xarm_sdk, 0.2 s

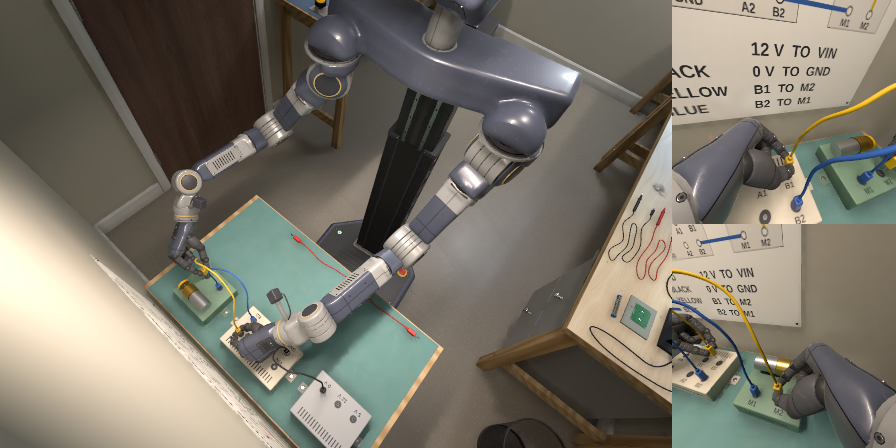R 564 -280 892, 9 66 -75, 99 -11 3, 2, tips 15 33 124, 16 55 126, 7 45 63, -11 43 56, -22 42 51. L 629 -84 893, -6 -67 -74, -99 11 -2, 0, tips 15 -38 125, 16 -60 125, 7 -45 63, -10 -43 57, -22 -41 52. Base. Camera 704 167 1819, -45 -22 -87, -56 82 8
right.set_servo_cartesian([563.9, -280.1, 892.2, 178.0, -41.5, 84.9])
right.set_gripper_position(17)
right.move_thumb(15.1, 33.3, 124.0)
right.move_index(16.3, 55.4, 125.8)
right.move_middle(6.6, 45.1, 62.8)
right.move_ring(-10.5, 42.9, 56.2)
right.move_little(-22.1, 42.1, 51.1)
left.set_servo_cartesian([628.5, -83.9, 892.7, -178.5, -41.9, -97.2])
left.set_gripper_position(0)
left.move_thumb(14.7, -37.6, 124.7)
left.move_index(15.9, -59.6, 125.3)
left.move_middle(6.9, -45.3, 62.9)
left.move_ring(-9.8, -43.1, 56.5)
left.move_little(-22.0, -41.4, 51.6)
base.move(0.0, 0.0, 0.0)

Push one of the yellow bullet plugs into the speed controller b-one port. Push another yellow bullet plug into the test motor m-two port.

right.set_servo_cartesian([563.4, -279.8, 887.2, 177.8, -41.5, 85.0])
right.set_gripper_position(0)
right.move_thumb(16.2, 43.0, 121.3)
right.move_index(17.3, 46.4, 122.8)
right.move_middle(6.6, 45.1, 62.7)
right.move_ring(-10.7, 43.0, 56.8)
right.move_little(-21.7, 42.1, 50.9)
left.set_servo_cartesian([627.3, -82.9, 886.8, -178.4, -41.9, -97.3])
left.set_gripper_position(3)
left.move_thumb(16.7, -47.6, 121.7)
left.move_index(16.9, -50.6, 123.3)
left.move_middle(6.9, -45.3, 62.8)
left.move_ring(-9.9, -43.0, 56.9)
left.move_little(-22.0, -41.4, 50.5)
base.move(0.1, 0.0, 0.0)
